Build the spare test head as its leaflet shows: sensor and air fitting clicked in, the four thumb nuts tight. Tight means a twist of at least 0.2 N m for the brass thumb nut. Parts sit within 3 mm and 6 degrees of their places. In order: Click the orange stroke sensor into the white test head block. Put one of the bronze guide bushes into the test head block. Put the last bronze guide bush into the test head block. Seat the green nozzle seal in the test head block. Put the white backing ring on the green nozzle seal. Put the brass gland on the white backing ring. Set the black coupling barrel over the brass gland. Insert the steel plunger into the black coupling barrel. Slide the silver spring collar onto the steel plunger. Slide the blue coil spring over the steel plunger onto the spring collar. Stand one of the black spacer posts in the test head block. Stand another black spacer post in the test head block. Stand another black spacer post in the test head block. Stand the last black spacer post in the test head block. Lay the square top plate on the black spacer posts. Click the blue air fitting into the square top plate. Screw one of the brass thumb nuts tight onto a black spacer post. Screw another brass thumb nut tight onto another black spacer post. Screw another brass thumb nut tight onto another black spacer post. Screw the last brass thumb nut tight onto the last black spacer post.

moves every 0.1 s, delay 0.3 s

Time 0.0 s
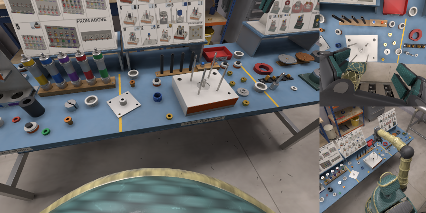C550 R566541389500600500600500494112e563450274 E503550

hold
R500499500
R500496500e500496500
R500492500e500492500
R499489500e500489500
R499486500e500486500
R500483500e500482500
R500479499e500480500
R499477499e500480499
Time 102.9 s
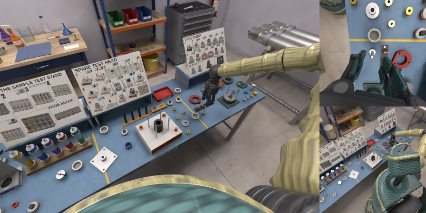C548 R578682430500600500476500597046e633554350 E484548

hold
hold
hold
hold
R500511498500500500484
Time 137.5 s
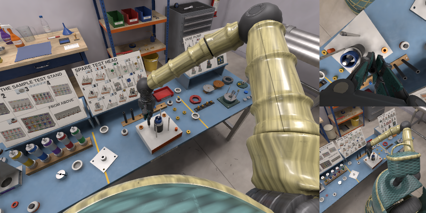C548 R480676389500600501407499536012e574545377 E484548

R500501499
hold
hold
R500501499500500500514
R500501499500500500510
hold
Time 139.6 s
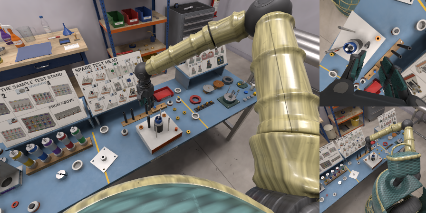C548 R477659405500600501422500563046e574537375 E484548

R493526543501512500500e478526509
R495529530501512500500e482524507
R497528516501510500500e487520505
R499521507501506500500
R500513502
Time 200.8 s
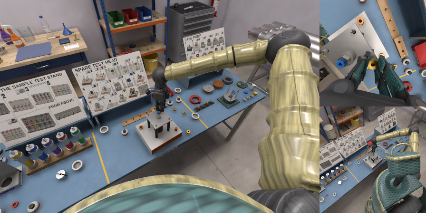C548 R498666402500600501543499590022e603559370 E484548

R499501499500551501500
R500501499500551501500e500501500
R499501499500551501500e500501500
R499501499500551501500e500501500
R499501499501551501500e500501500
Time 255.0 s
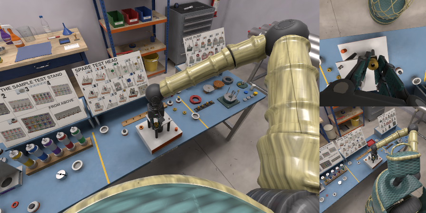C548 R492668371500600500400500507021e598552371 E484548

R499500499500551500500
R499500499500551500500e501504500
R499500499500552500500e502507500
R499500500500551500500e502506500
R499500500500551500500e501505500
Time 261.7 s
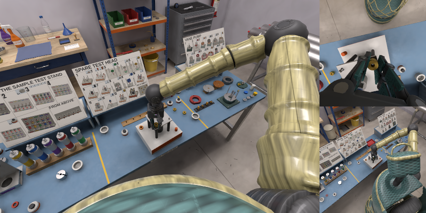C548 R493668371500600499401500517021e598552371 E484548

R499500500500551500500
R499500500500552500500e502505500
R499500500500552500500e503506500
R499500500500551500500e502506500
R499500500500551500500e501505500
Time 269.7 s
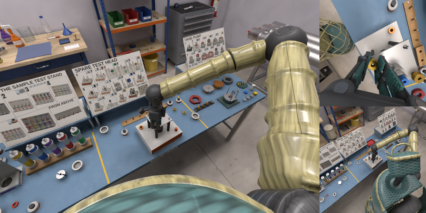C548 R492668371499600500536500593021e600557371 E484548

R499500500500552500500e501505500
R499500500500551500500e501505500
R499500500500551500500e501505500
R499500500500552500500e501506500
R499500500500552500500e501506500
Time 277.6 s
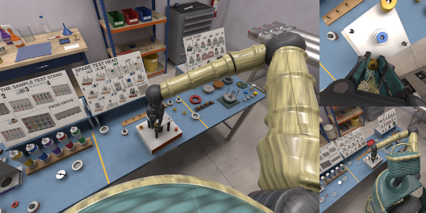C548 R492668371500600500595500469022e602561371 E484548

hold
R500500500500502500515
R500500500500502500512
hold
hold
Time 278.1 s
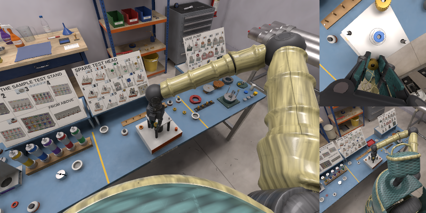C548 R492668371500600500594500466027e602561371 E484548

hold
hold
R499487499
R500474501500499500516
R504464508500496500500e510483493
R508460517500494500500e516483490
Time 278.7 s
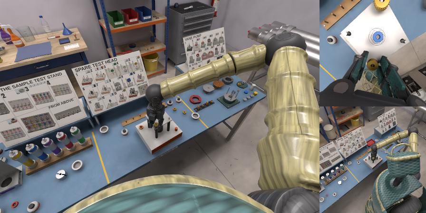C548 R493668371500600500593500465034e602560370 E484548

R514469530500493500500e518487489
R520482540500493500500e516496490
R523494546500494499500e515501492
R523502547500495499500e510504495
R522508546500495500500e507507497
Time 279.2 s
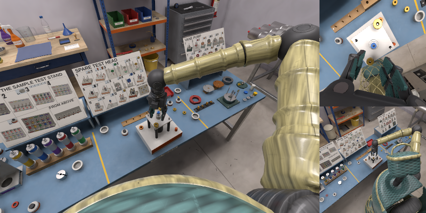C548 R497651381500600500596500474050e611553365 E484548

R521511546501495500500e506507498
R522515545501496500500e503511500
R522519543501495500500e499511502
R521523542501495500500e498513503
R520527540501495499500e495516505
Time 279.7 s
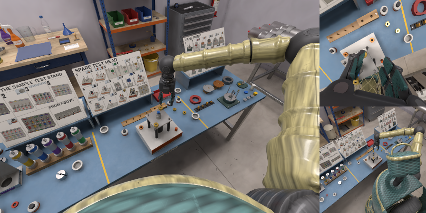C548 R509653406500600500599500483050e615557364 E484548

R518532537501494499500e491517507
R516536533501494500500e489519508
R513541528501494500500e491521506
R511545523501494500500e487524508
R509549516501494499500e487524508
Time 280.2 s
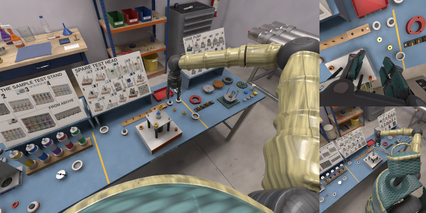C548 R520668429500600499600500494050e611565366 E484548

R505550511501494500500
R502543505501495500500e490523504
R500534501502497500500
R499523499502498500500
R499513499
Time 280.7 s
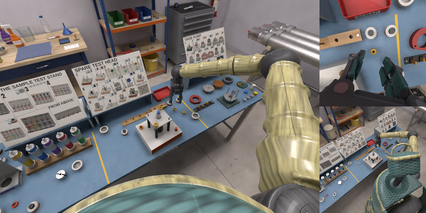C548 R525693439500600499600500505050e604578370 E484548

R499507499
R499504499
hold
hold
hold
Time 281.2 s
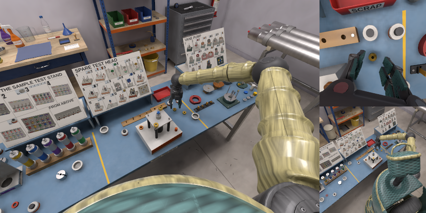C548 R525702439500600500600500507050e602582371 E484548

R499510500500500500493
R500520500e494513502
R500524500e493516502
R500520500e495514501
R500513499e496508501
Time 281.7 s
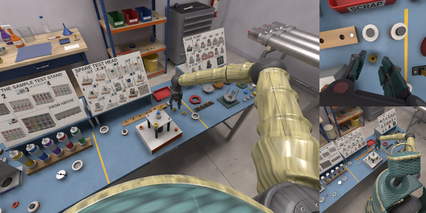C548 R525707440500600500600500507043e601585371 E484548

R500508499
R499504499
R499503499
hold
hold
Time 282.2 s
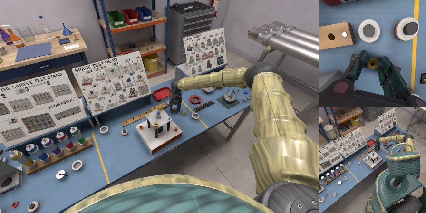C548 R525714439500600500600500507043e599589372 E484548

R500499500500500500470
hold
hold
hold
hold
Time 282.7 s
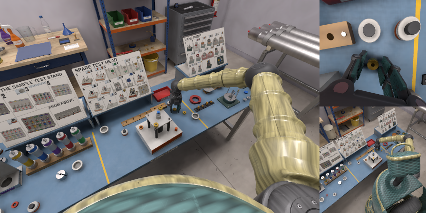C548 R525714439500600500600500507025e599589372 E484548

hold
R499490499500497500500
R499479499500494500500
R499472499500489500500e507486499
R498470497500484500500e510486497
R495469496499482500500e509486497
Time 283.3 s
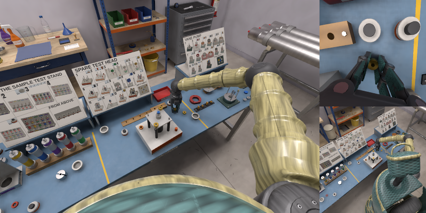C548 R525711439500600501599500510021e600586371 E484548

R494469495499481499500e508485497
R493470494500481499500
R492470491500482500500
R490471489499482500500
R489472489499482500500e504486498
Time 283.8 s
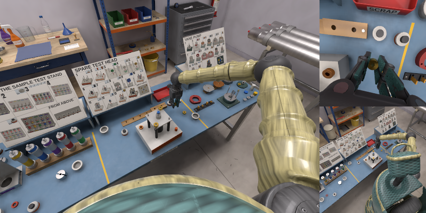C548 R524695437500600501591500541021e605577370 E484548

R487473488499482500500e504490498
R486473486500481500500
R485474484500481500500
R484474482499482499500
R482475480499482499500e499490500
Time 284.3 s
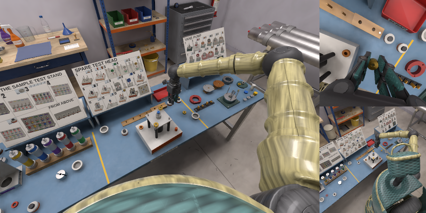C548 R518680431500600500572500570021e607570368 E484548

R480475480500482500500
R479477478500482500500
R478476476499482500500
R476477475499481500500e496491501
R475478474499481500500
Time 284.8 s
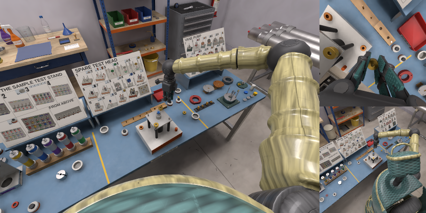C548 R509666421500600501543499590021e607563368 E484548

R474478472499482500500
R472478471500482500500
R471480469500482500500e486492505
R471481469499482500500
R474487472499482500500
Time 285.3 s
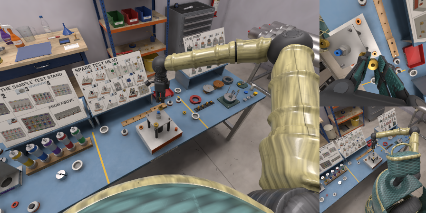C548 R495654406500600500509500600021e602556370 E484548

R477492475499482500500
R482499481499482500500e487502505
R489504489500484500500
R495509494500489501500
R498511497500493501500
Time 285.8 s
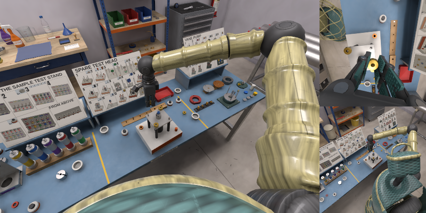C548 R482647391500600500474500597021e594553373 E484548

R499511499
R499509500
R500507500
R500504500
R500503500
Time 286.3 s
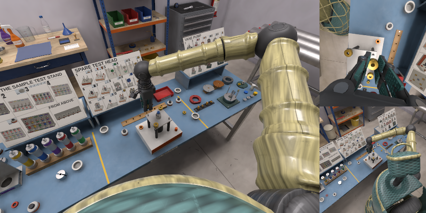C548 R480652389500600500459500591021e592555374 E484548

R500502500
R500501499
hold
hold
hold
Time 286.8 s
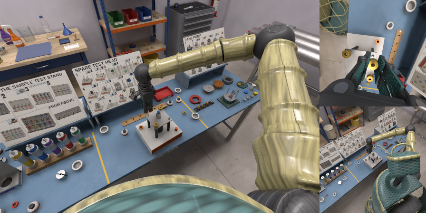C548 R480654389500600500459500591021e592556374 E484548

R500506500e499507501
R501513501e498511502
R501517501
R501516501
R500515500
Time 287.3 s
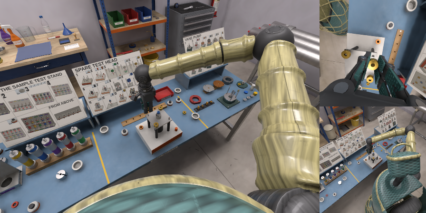C548 R480657389500600500459500591021e592559374 E484548

R500513499
R500512499
R500510500e498508501
R500506500e498507501
hold
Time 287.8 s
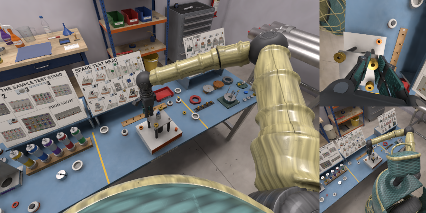C548 R480666389500600500459500591021e591562375 E484548

hold
hold
R500500500500520500500
R501500500500541500500e499501500
R501500500500548500500e502503499
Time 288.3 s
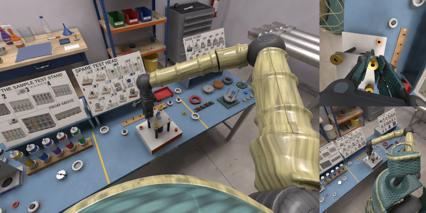C548 R480668389500600500459500591021e591564375 E484548

R501500500500549500500e500503500
R501500500500549500500
R500500500500549500500e501501500
R500500500500550500500
R501500500500550500500e503503499
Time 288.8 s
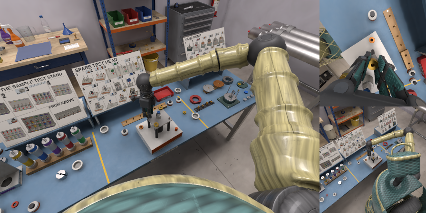C548 R480668389500600500542500591021e591564375 E484548

R501500500500549500500
R501500500500549500500e501503500
R501500500500550500500
R501500500500549500500e501503500
R501500500500549500500
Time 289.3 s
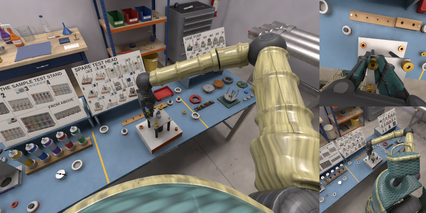C548 R480667389500600500598500520021e591565375 E484548

R501500500500549501500e502503499
R501500500500549500500e504504499
R501500500501550500500
R501500500501549500500e501501500
R501500500501546500500
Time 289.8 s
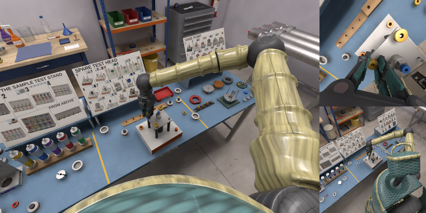C548 R480667389500600500575500434021e592566375 E484548

R501500500501529500500
hold
hold
hold
R501500500500500500515
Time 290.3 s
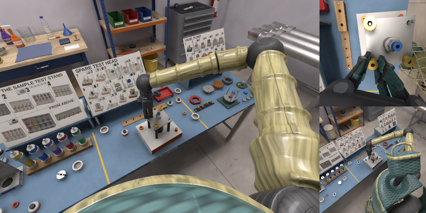C548 R480668389500600500522500402021e591567375 E484548

R501500500500500500513
R500500500501500500500
hold
R499500499500488500500
R500500499500468500500e499499500
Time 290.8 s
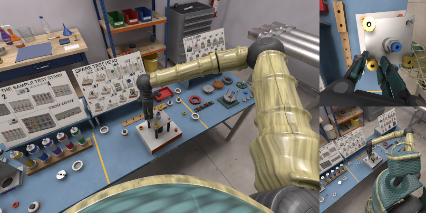C548 R480668390500600500522500402035e591567375 E484548

R500500500500454500500e500498500
R500499500500449500500e500499500
R500499500500448500500
R500500500500448500500e499498500
R499500500500449500500e500500500
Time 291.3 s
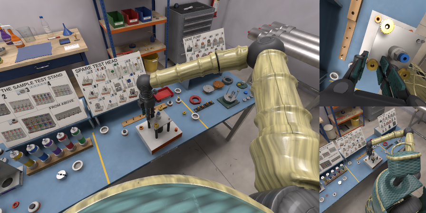C548 R480668389499600500574501433034e591566375 E484548

R499500500500449500500e500500500
R500499500500449500500e500498500
R500499499500448499500e500498500
R499499499501448499500
R499500499500449500500e499497500
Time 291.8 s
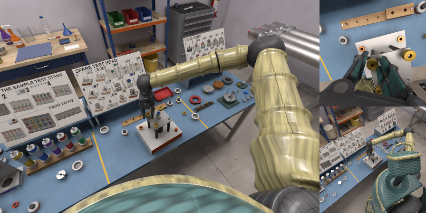C548 R480668389499600500597501525034e591565375 E484548

R499499500500449500500e501500500
R500501500500449500500
R500500500500449500500e500497500
R500500499500448499500e500499500
R500500499500448499500e500499500
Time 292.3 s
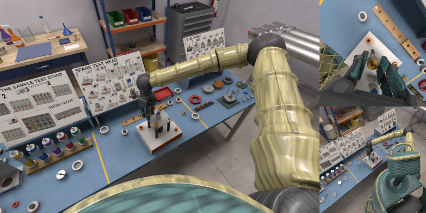C548 R480668390499600500534500594034e590563375 E484548

R499500500500449500500e500498500
R499499500500449500500e500498500
R500499500500449500500e500498500
R500500500500449500500e500499500
R499500500500448500500e500498500
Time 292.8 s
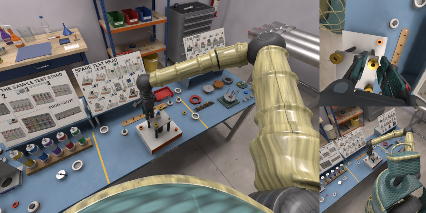C548 R480668389500600500440500580034e590562375 E484548

R499500499500448499500e500498500
R500499500500449499500e500498500
R500499500500461500500
R500500500500481500500
hold
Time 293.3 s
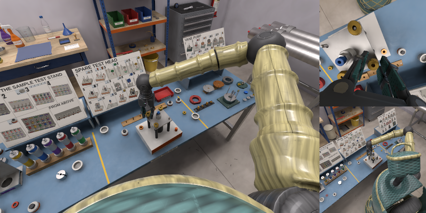C548 R480667389500600500400500495034e589562375 E484548

hold
R499500500500501500478
hold
R500499499500500500500
hold
